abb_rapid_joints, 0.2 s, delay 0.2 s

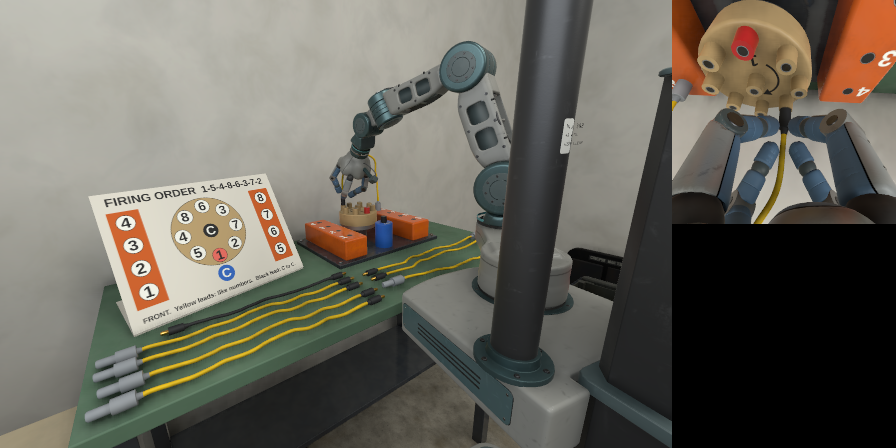R joints 38 -67 14 102 15 29 -40, 675 80 178, 58 7 -81, 41 83 37, 23, tips 0 -21 158, 20 0 158, 0 21 157, -22 0 157. Torso joints 577. Base. Camera -284 476 355, 90 -33 -27, -36 -93 -5
MoveAbsJ [37.6,-66.6,14.0,102.3,14.6,29.2,-40.1], vmax, fine, tool0;
g_MoveTo 23.0;
Set_thumb [0.0,-20.5,157.9];
Set_index [19.9,0.0,157.8];
Set_middle [0.0,21.5,157.5];
Set_ring [-21.6,0.0,157.4];
Set_torso [576.9];
Set_base [0.0,0.0,0.0];

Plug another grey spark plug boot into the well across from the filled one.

MoveAbsJ [35.7,-72.3,5.8,107.3,18.2,33.8,-33.8], vmax, fine, tool0;
g_MoveTo 22.3;
Set_thumb [0.0,-20.5,158.0];
Set_index [20.1,0.0,157.9];
Set_middle [0.0,20.8,157.5];
Set_ring [-20.9,0.0,157.5];
